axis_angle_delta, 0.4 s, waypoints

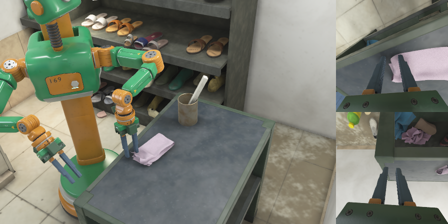R 503 -1 56, 54 49 -68, -64 77 5, 18. L 400 202 16, 15 1 -99, -43 90 -6, 30. Camera 1278 155 877, -77 17 -62, 25 97 -4

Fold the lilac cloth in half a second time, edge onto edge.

right position: 0.0 0.0 0.0; rotation: -0.58 0.79 0.17 0.4
left position: -0.6 1.3 -0.2; rotation: 0.90 0.43 0.07 0.7; gripper: 0.0
